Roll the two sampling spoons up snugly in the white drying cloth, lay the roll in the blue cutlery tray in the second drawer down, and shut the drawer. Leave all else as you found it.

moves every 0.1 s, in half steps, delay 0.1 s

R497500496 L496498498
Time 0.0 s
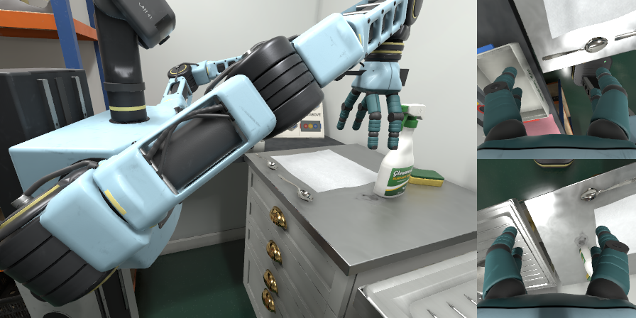C522 R566530366500600500495500600112t519434631i519566631m481566631r481434631e511507322 L523551470500600500504500400112t519566631i519434631m481434631r481566631e449515478

R497496496e499500506 L496494498
R496488495e501490503 L496486498e502488501
R495474497e500474500 L499472497e502474501
R495458497e500460500 L497458496e503458499
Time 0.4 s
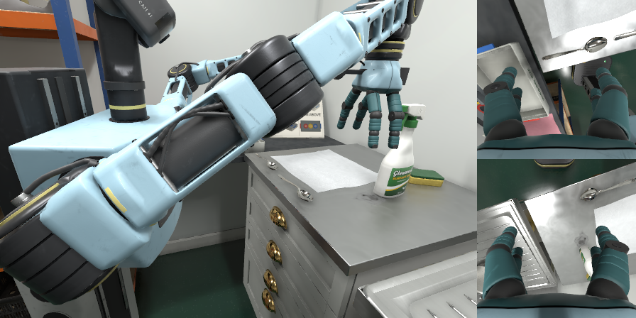C522 R566529366500600500495500600112t519434631i519566631m481566631r481434631e511506322 L523550470500600500504500400112t519566631i519434631m481434631r481566631e449514478

R497442496e498452512 L497442496e503446499
R497430496e493452530 L496430498e504436497
R497426496e489454537 L498424499e504432497
R495432497e493448526 L498430499e504434497
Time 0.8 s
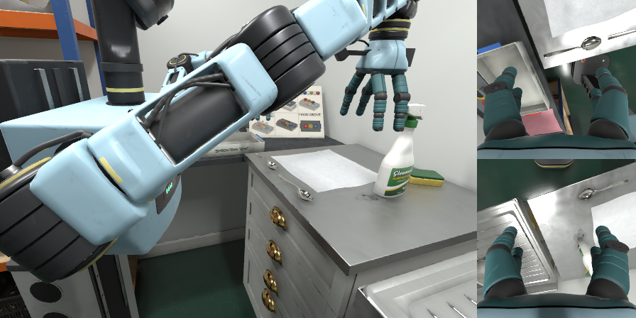C522 R566520366500600500496500600112t519434631i519566631m481566631r481434631e511499323 L522541470500600500504500400112t519566631i519434631m481434631r481566631e449507478

R495438497e496448516 L499436497e503438499
R496440495e498446508 L497438496e503440499
R496440495e500444504 L497438496e502440501
R496442495e501440498 L496440498e500440500
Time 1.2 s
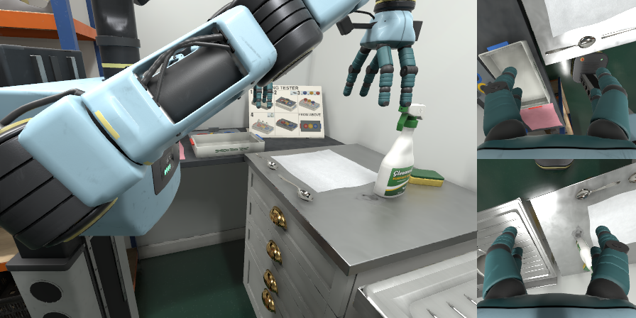C522 R566510366500600500495500600112t519434631i519566631m481566631r481434631e510491327 L523531470500600500504500400112t519566631i519434631m481434631r481566631e449497477

R495442497e501440498 L496442498e502442501
R495442497e499442502 L498440499e503440499
R496442495e501442498 L499440497e502442501
R497442496e501444503 L497440496e503440499
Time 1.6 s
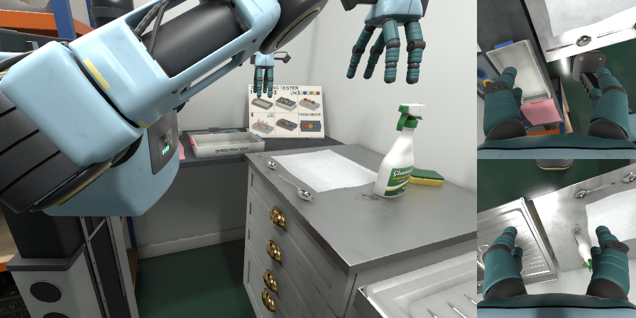C522 R566501366500600500496500600112t519434631i519566631m481566631r481434631e510482327 L523522470500600500504500400112t519566631i519434631m481434631r481566631e449488477

R497440496e501440498 L497438496e502440501
R496442495e503436490 L497440496e502440501
R495448497e508432477 L496446498e501444503
R496460495e509440471 L496458498e501454503
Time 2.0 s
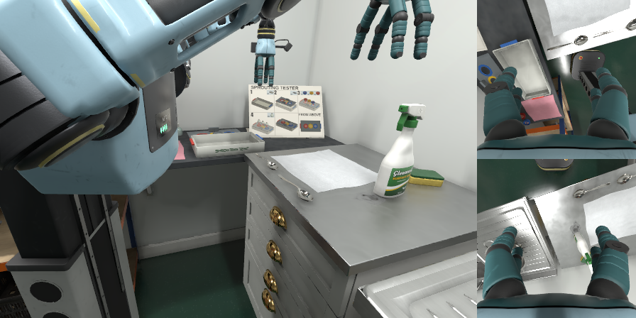C522 R566491366500600500496500600112t519434631i519566631m481566631r481434631e510472326 L523512470500600500504500400112t519566631i519434631m481434631r481566631e449478477

R496476495
R496488495
hold
hold
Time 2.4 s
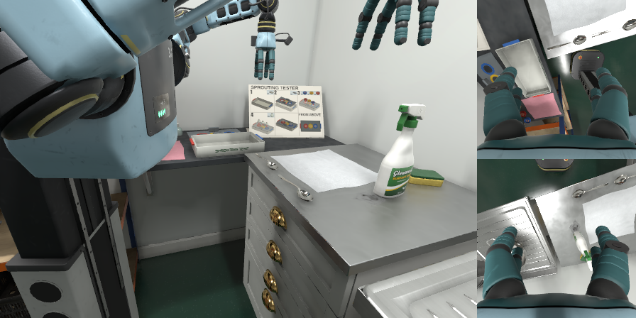C522 R566488366500600500495500600112t519434631i519566631m481566631r481434631e511464322 L523509470500600500504500400112t519566631i519434631m481434631r481566631e449473478

hold
hold
hold
B501502501
B506509507
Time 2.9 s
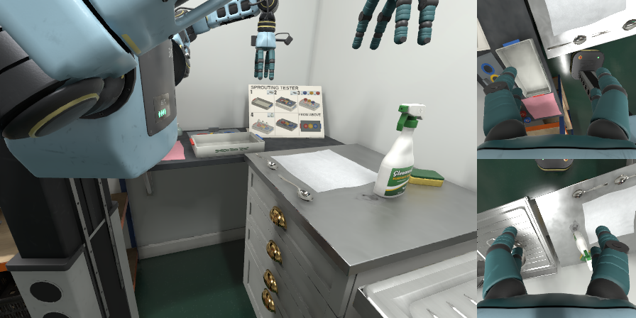C522 R566487366500600500495500600112t519434631i519566631m481566631r481434631e511464322 L523508470500600500504500400112t519566631i519434631m481434631r481566631e449473478

B513520517
B520531527
B525541535
B529549541
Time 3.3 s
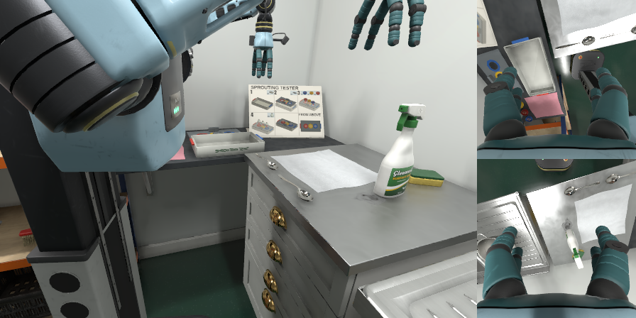C522 R569487377500600500491500600112t519434631i519566631m481566631r481434631e517465333 L521508480500600501508501400112t519566631i519434631m481434631r481566631e448472486

B532553544
B533554545
B531552544
B528547540
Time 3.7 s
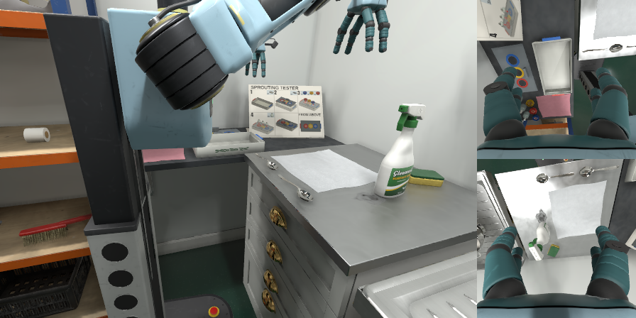C522 R578488423500600499477501597112t519434631i519566631m481566631r481434631e531464365 L516509518500600500522500402112t519566631i519434631m481434631r481566631e443473508

B523539533
B518529524
B511517514
hold
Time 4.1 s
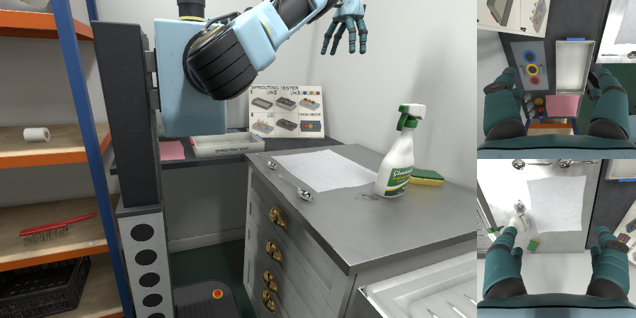C522 R580487451500600499469501595112t519434631i519566631m481566631r481434631e539464391 L510509540500600500531500405112t519566631i519434631m481434631r481566631e437472525

hold
hold
hold
hold
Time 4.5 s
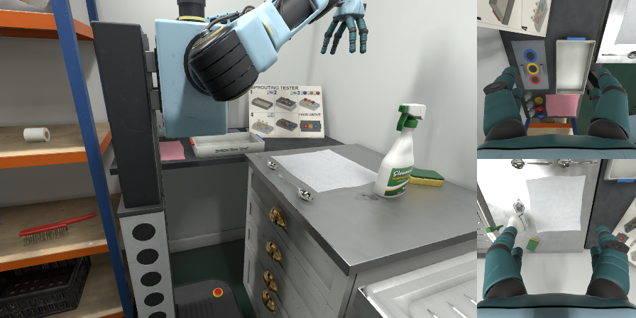C522 R580487449500600500469500595112t519434631i519566631m481566631r481434631e539464393 L510508538500600500531500405112t519566631i519434631m481434631r481566631e436472526

hold
hold
hold
hold
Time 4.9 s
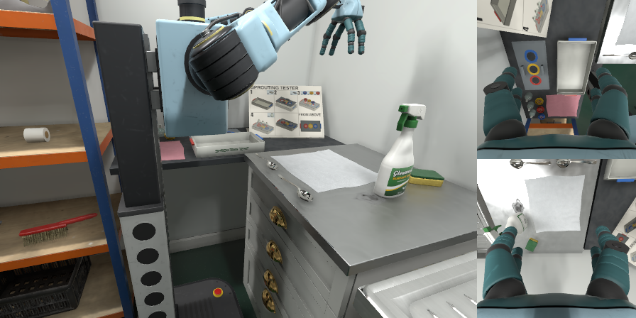C522 R580488451500600499468501595112t519434631i519566631m481566631r481434631e539464394 L510509540500600500531500405112t519566631i519434631m481434631r481566631e437473526

hold
hold
hold
R496500479500486500500t500509500i500491500m500491500r500509500 L525502474484502485500t500490500i500510500m500510500r500490500
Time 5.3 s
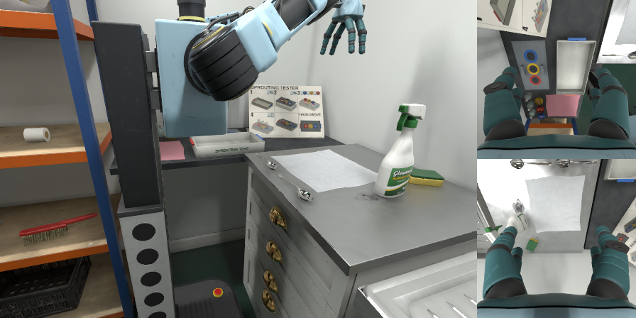C522 R580487451500600500469500595112t519434631i519566631m481566631r481434631e539464394 L510508539500600500531500405112t519566631i519434631m481434631r481566631e437473526

R492500459500470500500t500512500i500488500m500488500r500512500 L552506447469502469500t500488500i500512500m500512500r500488500
R489498439500458500500t500511500r500511500 L580508421451504452500t500489500i500512500m500512500r500488500
R488498432501452501500t500511499i500490499m500490499r500510499 L594510407441504443500t500489500i500511500m500511500r500489500
R488498432501450501500t500511500i500489500m500489500r500511500 L604504403433502437500t500489500i500511500m500511500r500489500
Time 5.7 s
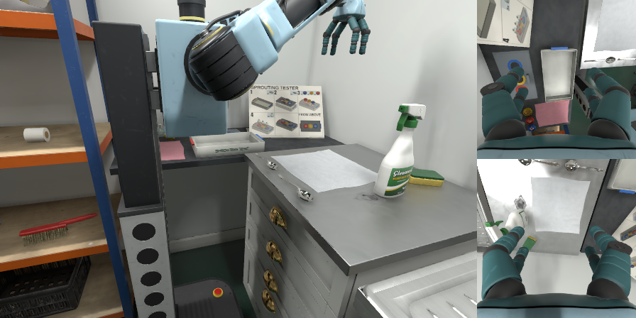C522 R579488445500600499455501589093t519446631i519555631m481555631r481445632e543461385 L518510532515597484528480406092t519554631i519445631m481445631r481555631e437477529

R487498437501450501500t500511500i500489500m500489500r500511500 L608494401429500436500t500489500i500511500m500511500r500489500
R487500437500450500500t500512500i500488500m500488500r500512500 L612476403424494437500t500489500i500511500m500511500r500489500
R488500435500450500500t500512500i500489500m500489500r500511500 L612460405422488437500t500489500i500511500m500511500r500489500
R489498434500450500500t500512500i500489500m500489500r500511500 L611444413417482439500t500489500i500511500m500511500r500489500
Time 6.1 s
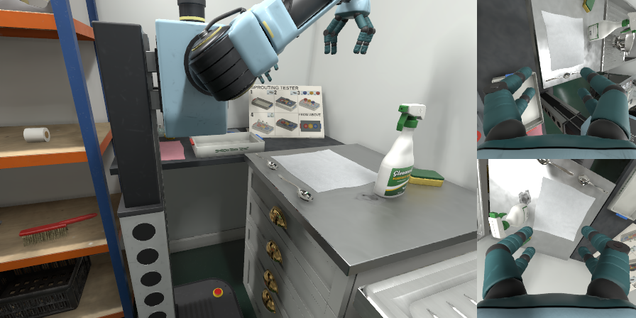C522 R577487436501600500432500574067t519460631i519543631m481543631r481457631e547458371 L535508516544575450515439422067t519541631i519457631m481457631r481543631e439490532

R489498434499450501500t500512500i500488500m500488500r500512500 L609434422415478442500t500488500i500511500m500511500r500489500
R488498435499450501500t500505500i500488500m500488500r500512500 L610428437409470450500t500488500i500512500m500512500r500488500
R489500436499450501500t500505500i500494500m500494500r500506500 L610426448403464461500t500488500i500512500m500512500r500488500
R491500438499450501500t500504500i500495500m500495500r500506500 L610434459401460473500t500494500i500512500m500512500r500488500
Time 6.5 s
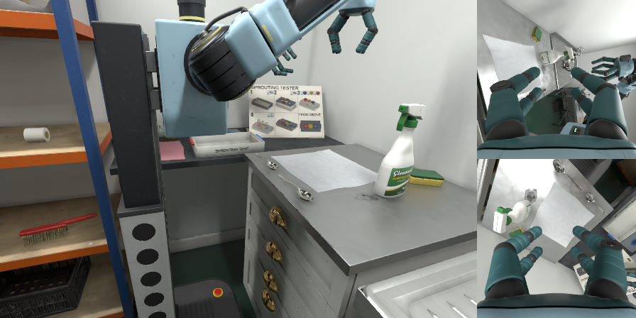C522 R576487426501600500415500553042t519471631i519530631m481530631r481470631e549458360 L553498503566531432499409458040t519527632i519470632m481470632r481530632e441495534

R489498436500450500500t500504499i500495499m500495499r500505499e499500441 L610446465399456483500t500495499i500506499m500506499r500494499
R491498435500452500500t500510497i500485496m500485496r500515496e492496442 L611468469401454498500
R489498436500452500500t500503499i500495499m500495499r500505499e491496444 L609492469403454514500t500494498i500506498m500506498r500493498
R488500441499456501500t500499501i500501501m500501501r500499501 L597520464414458528500t500501500i500501500m500501500r500499500
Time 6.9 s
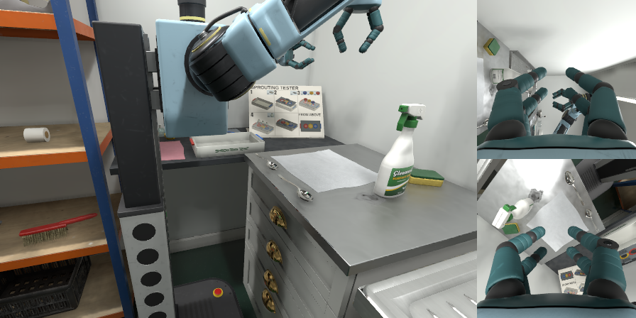C522 R575487417501600500404501528027t519478630i519521630m481521630r481479630e550459350 L571489498582492443497401510026t519520631i519478631m481478631r481522631e449505535

R491500446499458501500r500494502 L583540458427464538500t500497499i500507498m500507498r500494498
R492500448499460501500i500504501m500504501e492502456 L569560450438468546500t500502501i500500501m500500501r500501501e565456505
R491498444500458500500r500498500e487498453 L557582441444470554500e568442502
R489498439500454500500e490496465 L545606432454474564500e572442498
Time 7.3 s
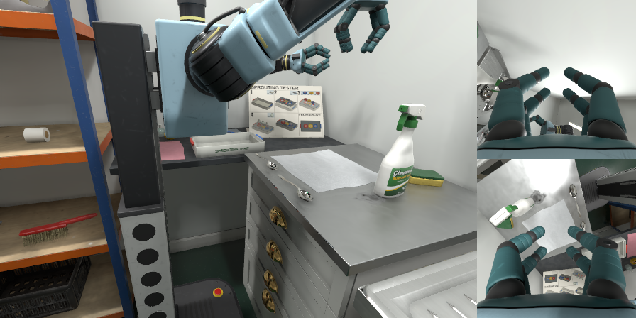C522 R573488409500600500400500505033t519476631i519524631m481524631r481476631e549459342 L585494492593490463510413549021t519519630i519482630m481482630r481519630e460508536

R488498438500452500500e488508449 L525624423470480571500
R488498438500452500500e487508451 L506630416482486575500i500499500m500499500
R489500439500452500500e485508449 L489630414492492574500
R490500448499458501500e487508459 L474626413498496574500
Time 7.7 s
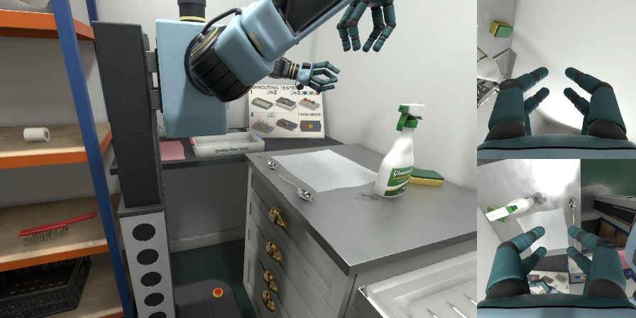C522 R572487400501600500401501483033t519475631i519525631m481525631r481475631e546460333 L589511482595514472529429565023t519520631i519480631m481480631r481520631e470500535

R493500465499472501500 L458622417502498572500
L444618423506500573500
L429614430515504573500
R497498497 L413608437522506572500
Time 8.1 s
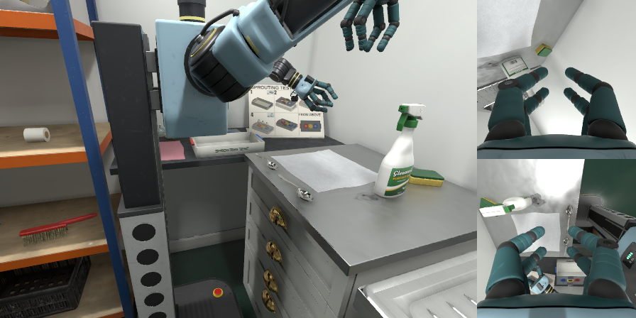C522 R571488394500600500406500465033t519475631i519525631m481525631r481475631e544461328 L584531469584548474552445566024t519520631i519480631m481480631r481520631e480493532

L402602443526510570500
L393596449529510570500
L385586460533512572500
L375576476539514572500
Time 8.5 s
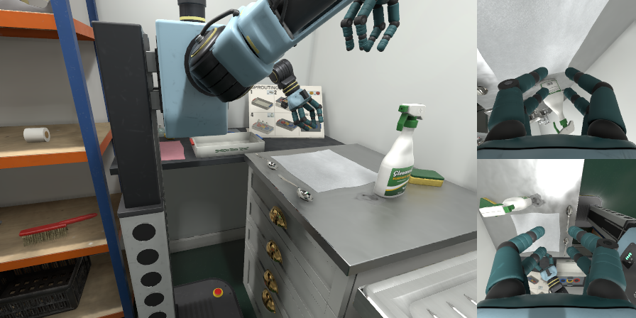C522 R571487394500600500406500465033t519475631i519525631m481525631r481475631e544461328 L568550459555581481574463556024t519520631i519480631m481480631r481520631e489488528

L367562493546516573500
L361550507552518573500
L357542517556520572500e560474447
L367542521553520566500e562484443
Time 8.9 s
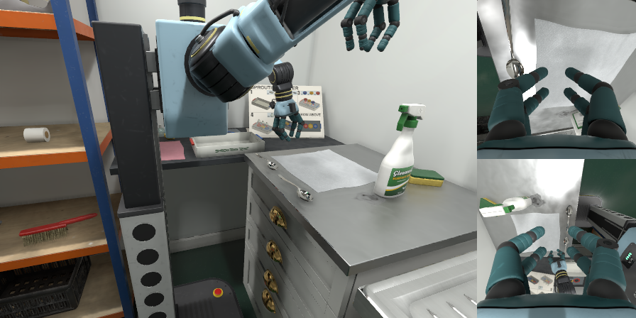C522 R571487394500600500406500465033t519475631i519525631m481525631r481475631e544461328 L547561459520598501589482542024t519520631i519480631m481480631r481520631e497484522

L393554518542516552500
L425566514529510536500
L458576509
L479572504
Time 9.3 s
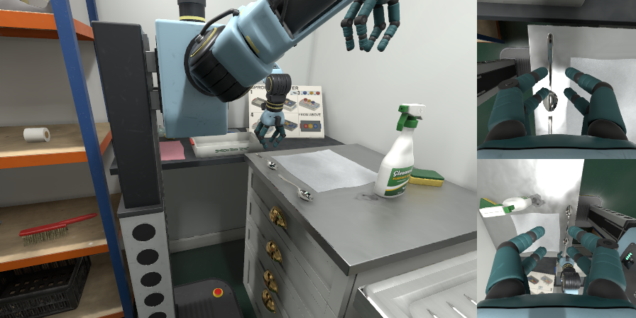C522 R571487393500600500406500465033t519475631i519525631m481525631r481475631e544461328 L530570462494597522595498533024t519520631i519480631m481480631r481520631e505483515

L490550502
hold
hold
hold
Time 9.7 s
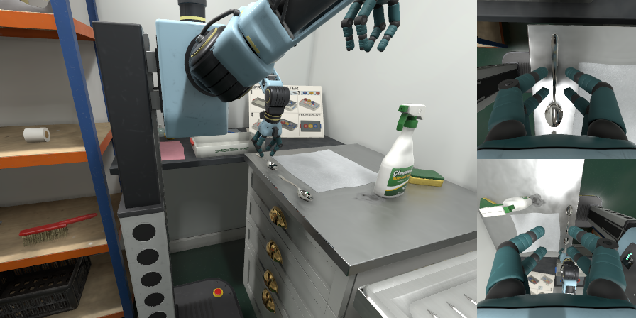C522 R571487394500600500406500465033t519475631i519525631m481525631r481475631e544461328 L528577463492597524595500532024t519520631i519480631m481480631r481520631e509488513

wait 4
R496498501
R494498500
hold
hold
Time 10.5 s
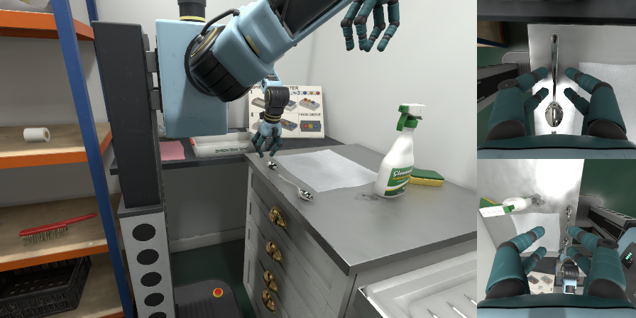C522 R571487394500600500406500465033t519475631i519525631m481525631r481475631e544461328 L528577463492597524595500532024t519520631i519480631m481480631r481520631e509488513

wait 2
L497502497
L496506496
L496510493500502500500
L494512492
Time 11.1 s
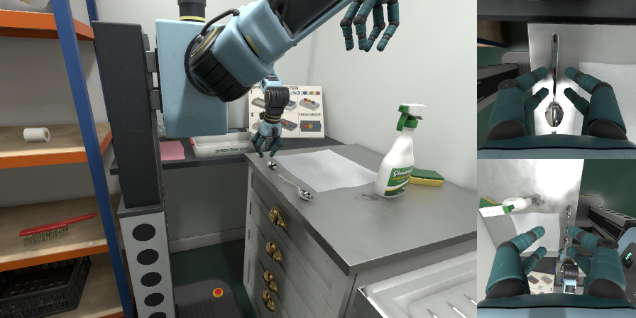C522 R571487393500600500406500465033t519475631i519525631m481525631r481475631e544461328 L528578463492597524595500532024t519520631i519480631m481480631r481520631e509488512

L496512490
L496512493
L497512494
L497514497
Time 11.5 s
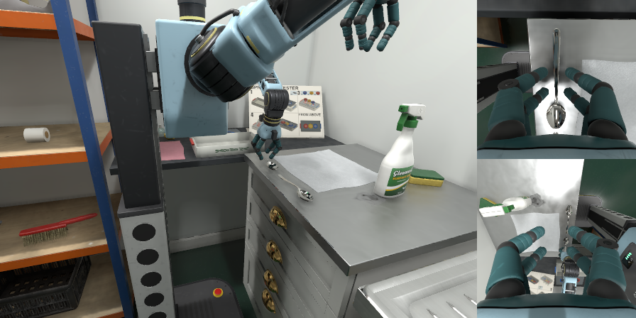C522 R571487393500600500406500465033t519475631i519525631m481525631r481475631e544461328 L528580461492597524595500531024t519520631i519480631m481480631r481520631e510490511

L497514500
L499512501
L499512501
L497512500
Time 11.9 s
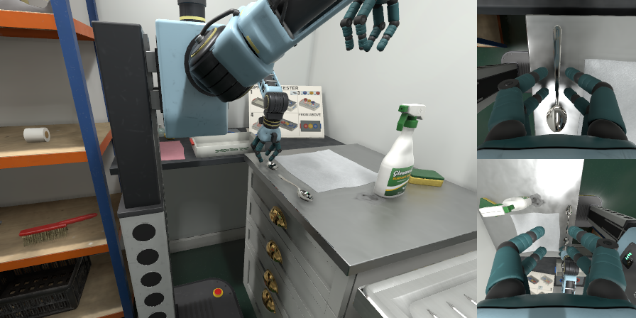C522 R571487393500600500406500465033t519475631i519525631m481525631r481475631e544461328 L528582461492597524595500531024t519520631i519480631m481480631r481520631e511491511

L497512500
L497498500
hold
hold
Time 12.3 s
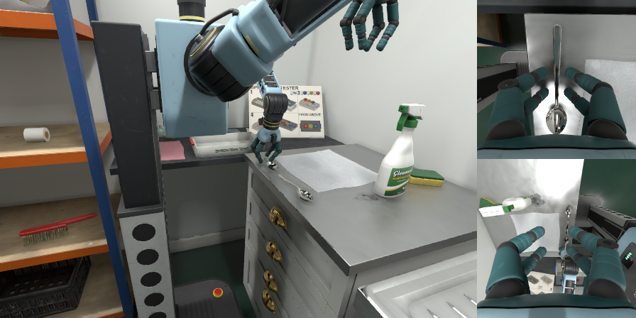C522 R570487393500600500406500465033t519475631i519525631m481525631r481475631e544461328 L528583461492597524595500531024t519520631i519480631m481480631r481520631e511491511

hold
hold
hold
Lt500495500i500505500m500505500r500495500
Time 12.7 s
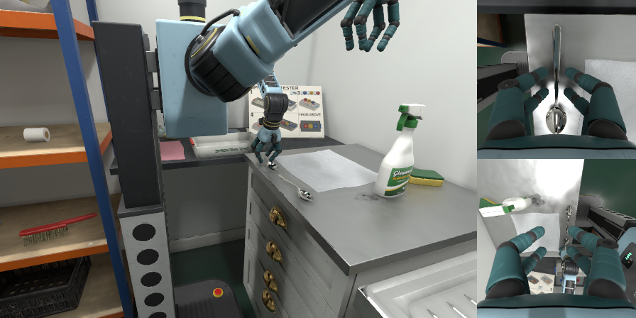C522 R571487393500600500406500465033t519475631i519525631m481525631r481475631e544461328 L528583461492597524595500531024t519520631i519480631m481480631r481520631e511491511

L499500499
Lt500495500i500505500r500494500
Lt500495500i500505500m500505500r500495500
Lt500495500i500505500m500505500r500495500
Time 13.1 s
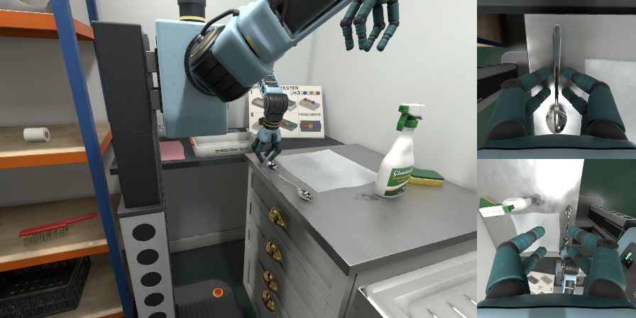C522 R571487393500600500406500465033t519475631i519525631m481525631r481475631e544461328 L528583461492597524595500531015t519516631i519484631m481484631r481516631e511491511

Lt500495500i500505500r500495500
Lt500495500i500505500m500505500r500495500
Lt500495500i500505500m500505500r500495500
Lt500495500i500505500m500505500r500495500
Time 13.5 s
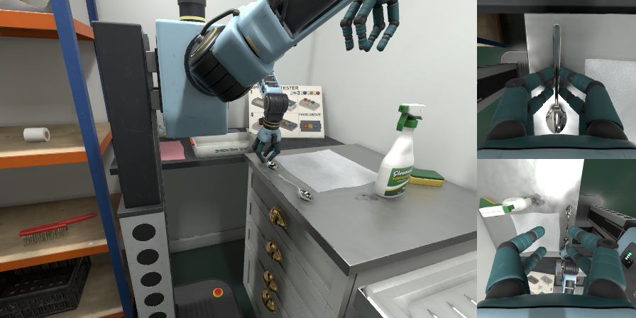C522 R571487393500600500406500465033t519475631i519525631m481525631r481475631e544461328 L528583461492597524595500531005t519510631i519489631m481489631r481511631e511491511

Lt500496500i500505500m500505500r500495500
Lt500498499i500503498m500503498r500496498
Lt500496497i500507496m500508496r500491496
Lm500506496r500493496
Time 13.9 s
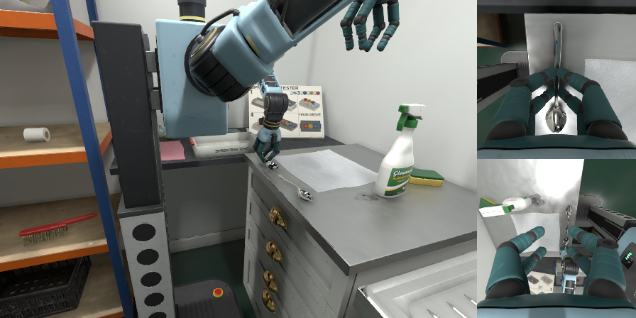C522 R571487393500600500406500465033t519475631i519525631m481525631r481475631e544461328 L528582461492597524595500531000t519506631i519492632m481492632r481508632e511491511

Lt500494497i500510495m500510495r500489495
Lt500496498i500507497m500506497r500493497
Lt500498499i500504498m500502499r500498498
Lt500497499i500505498m500502499r500498499
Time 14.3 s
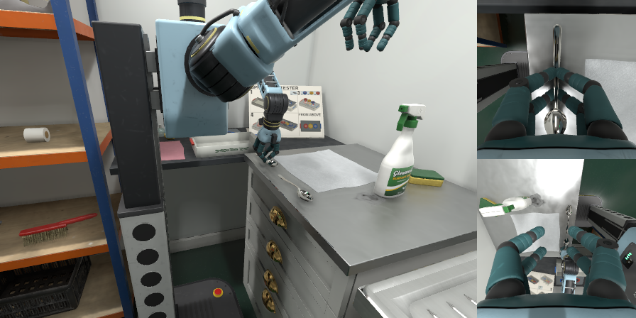C522 R571487393500600500406500465033t519475631i519525631m481525631r481475631e544461328 L528583461492597524595500531000t519506630i519494630m481496629r481503629e511491511

L497492500t500496498i500507497m500504498r500496498
L497462500m500505498
L504430499
L530412495503500500500t500497499i500505498m500503499r500498499
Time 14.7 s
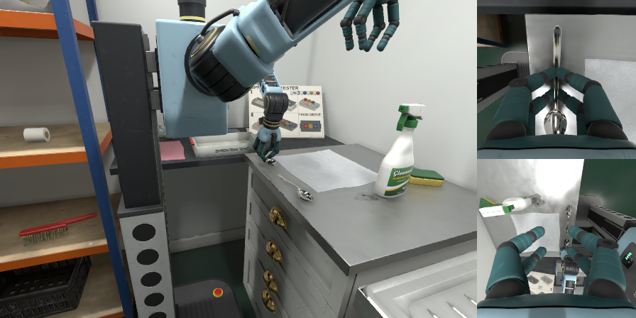C522 R571487393500600500406500465033t519475631i519525631m481525631r481475631e544461328 L528581461492597524595500531000t519506630i519494630m481495629r481503629e511491511

L561416489i500506497m500504498r500496498
L596442485506498503500t500495499i500508497m500505498r500495498
L621472482t500494498i500509496m500507497r500493497e545498440
L636496479506496503500t500493497i500510495m500508496r500492496
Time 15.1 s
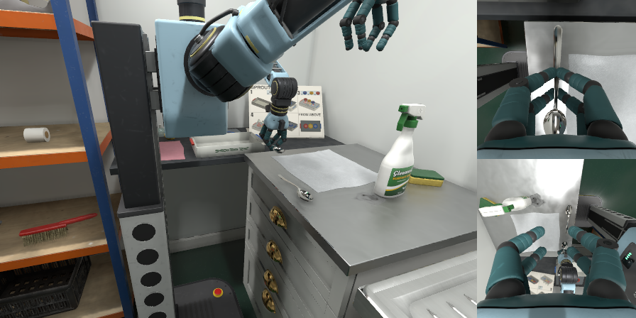C522 R570487394500600500406500465033t519475631i519525631m481525631r481475631e544461328 L535569460492596525595500531000t519506630i519494630m481495629r481504629e511486510

L640506477i500511495m500509496r500491496
L640510477506498500500t500493497i500512495m500510496
L638512479506498497500r500491496
L636520479506498497500m500509496
